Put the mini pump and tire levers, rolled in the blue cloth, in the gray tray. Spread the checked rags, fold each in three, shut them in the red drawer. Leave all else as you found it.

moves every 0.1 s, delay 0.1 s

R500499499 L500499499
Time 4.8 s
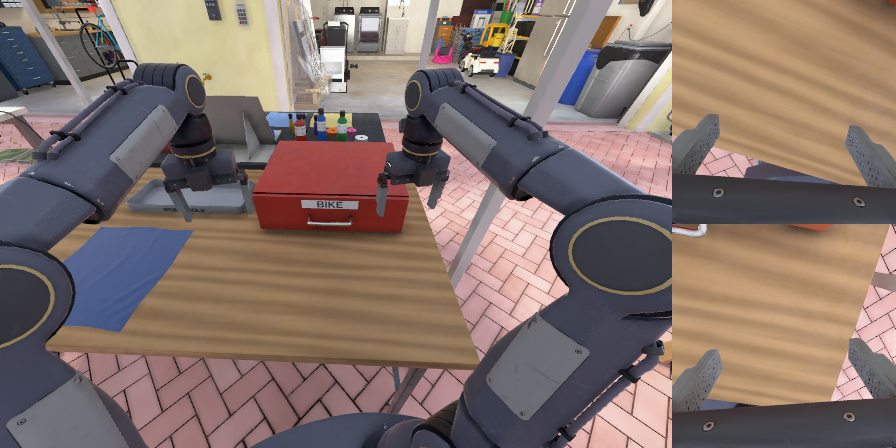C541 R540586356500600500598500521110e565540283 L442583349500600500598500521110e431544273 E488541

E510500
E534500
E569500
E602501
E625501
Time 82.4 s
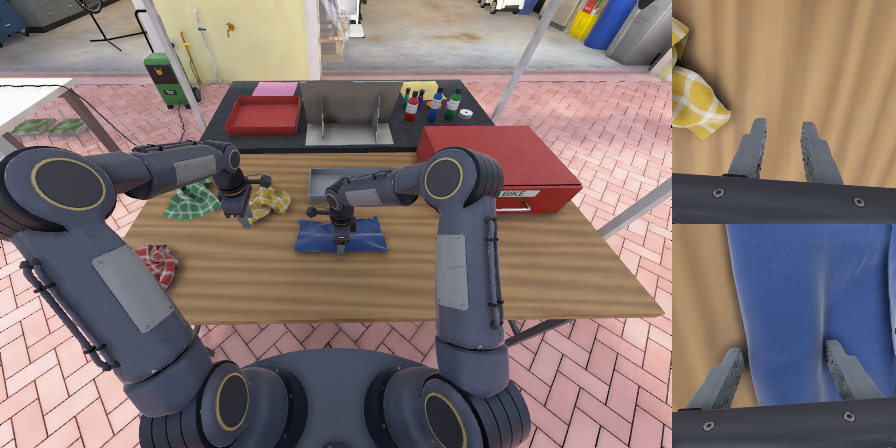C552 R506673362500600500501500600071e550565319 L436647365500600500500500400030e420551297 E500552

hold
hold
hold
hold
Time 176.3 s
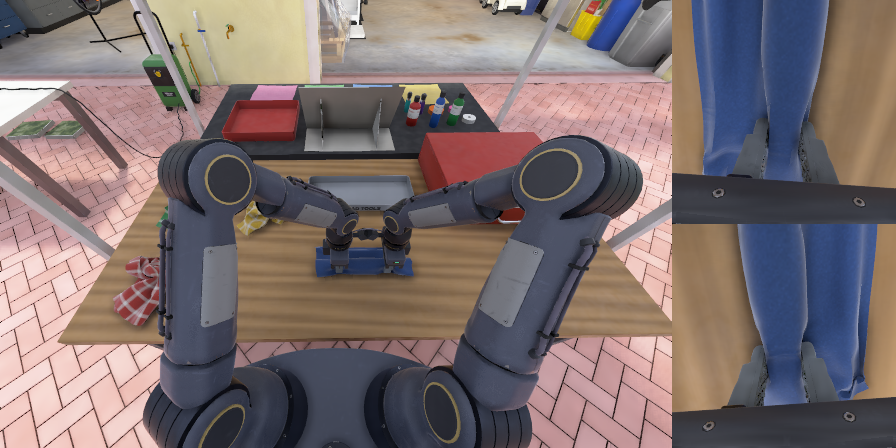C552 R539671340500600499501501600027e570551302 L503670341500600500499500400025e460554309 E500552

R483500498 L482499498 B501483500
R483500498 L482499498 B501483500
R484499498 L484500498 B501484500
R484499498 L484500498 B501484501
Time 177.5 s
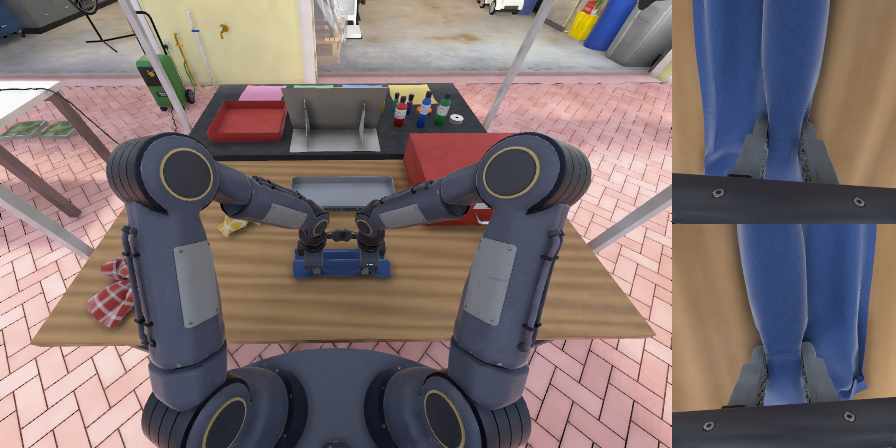C552 R523671339499600499501501600027e561552306 L487670340501600500499500400025e449551306 E500552

R498500499 L498500499 B500498500
hold
hold
hold
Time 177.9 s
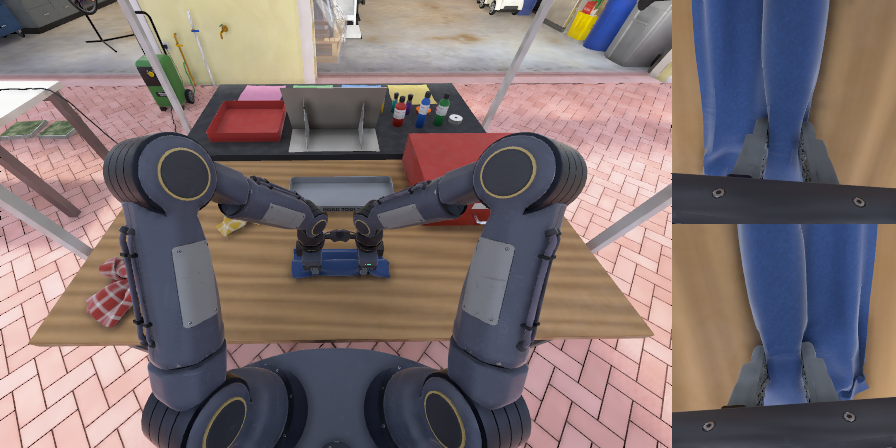C552 R522671339499600499501501600027e560552306 L486670340500600500499500400025e449551306 E500552

hold
R500496499 L500496500
R500492500 L500492500
R500487501 L500488501
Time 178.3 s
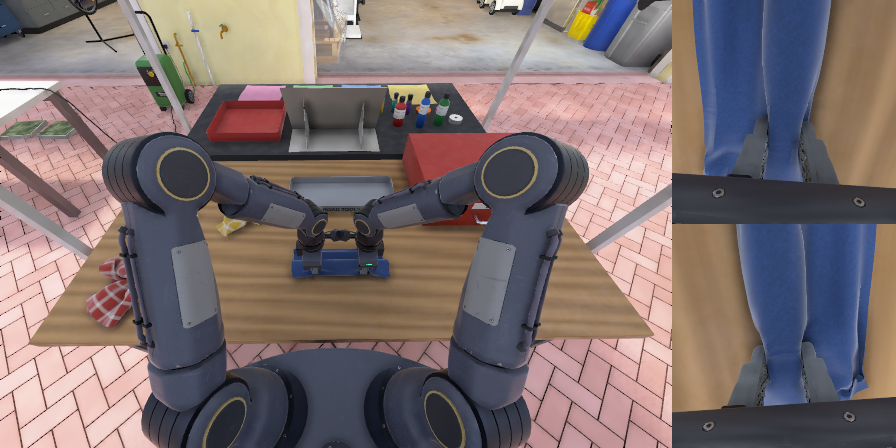C552 R523670339499600499501501600027e561552306 L486670340500600499499500400025e449551306 E500552

R500484502 L500485503
R500482504501500500500 L500483504
R500481505 L500482506
R500478507 L500479508
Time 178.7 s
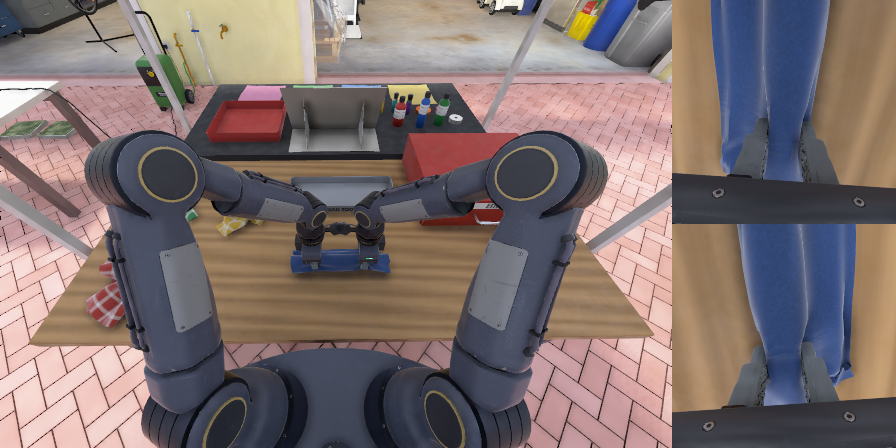C552 R523664341499600500501500600027e562550303 L486664341500600500499500400025e447549304 E500552

R501477509 L500478509
R501477512 L501477512
R502480514 L501480514
R502486517 L501486517501500501500
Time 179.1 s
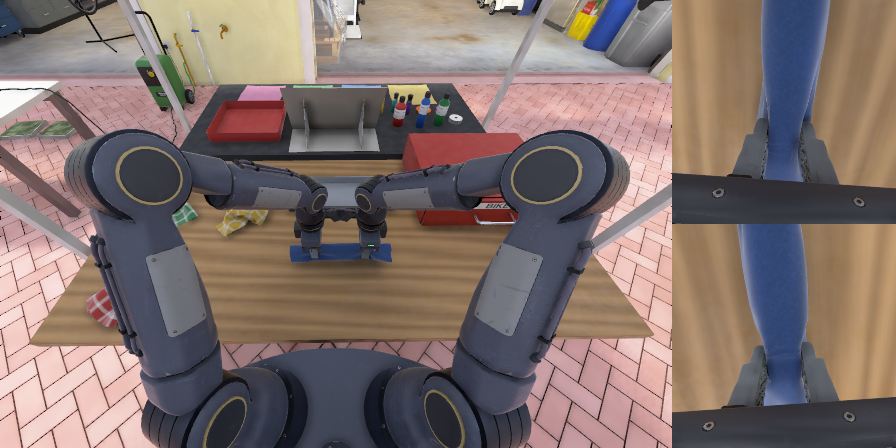C552 R523656345499600500501500600027e564548300 L487656345501600500499500400025e445547301 E500552

R501492518501500499500 L501493519
R501496521502500499500 L501497522502500500500
R501498524503500500500 L501499524503500500500
R502499528503500500500 L501499528504500500500
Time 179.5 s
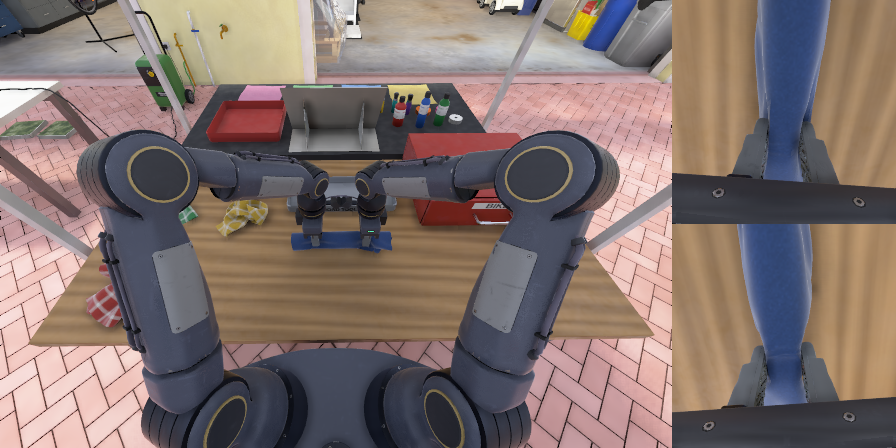C552 R524652354500600502501498600027e564549301 L487652354500600501499501400025e445549303 E500552

R502500530504500500500 L501500530504500500500
R501499534504500500500 L501500534504500500500
R501499537503500500500 L501500537
R502500539503500500500 L502500539503499501500
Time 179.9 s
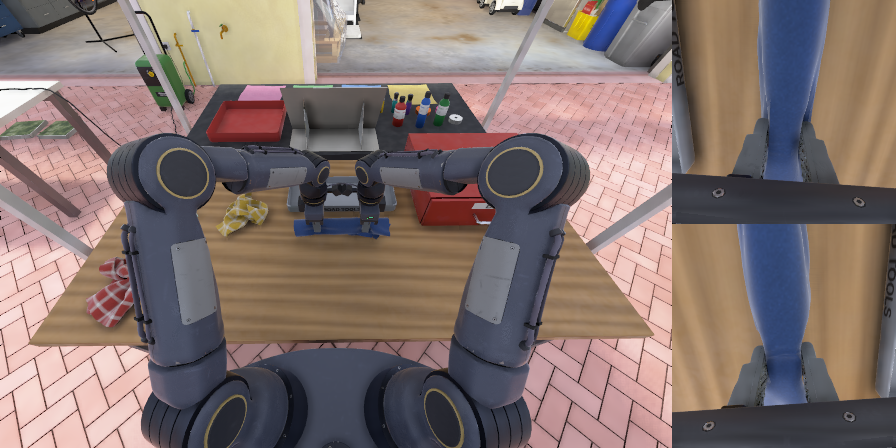C552 R524652367500600506501494600027e563553307 L488652367500600506499506400025e447553308 E500552

R502500540503500500500 L502500540504500500500
R501500533503500500500 L501500533
R500499524 L500499524502500500500
R500499511 L500499512
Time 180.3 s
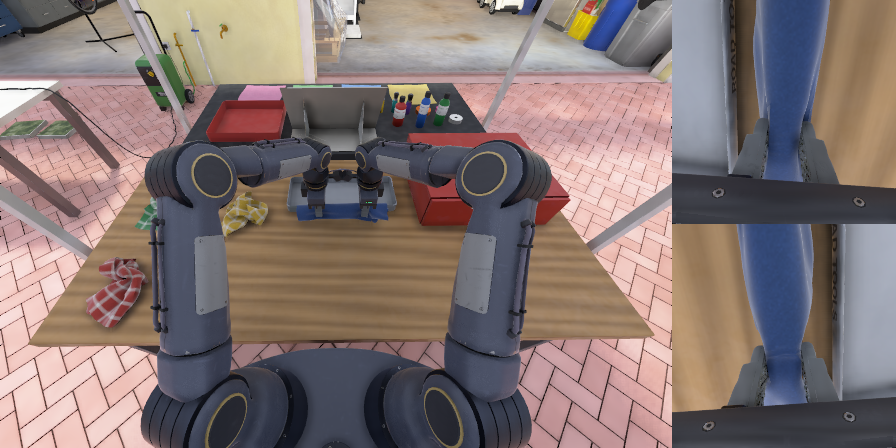C552 R525652382500600509501491600027e560560314 L489653382501600509499509400025e451560315 E500552

R501499503501500500500
L500499499501500500500
hold
R500499499
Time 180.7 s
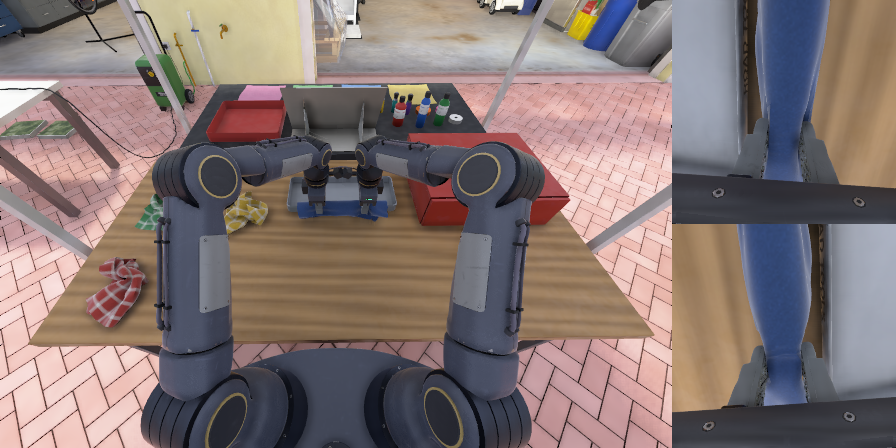C552 R525652384500599511501489599027e560562315 L489653384500599510499510401025e451562317 E500552

hold
hold
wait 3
R500501504501500500500 L500501505501499500500
R500504510502500500500 L500503511503499500500
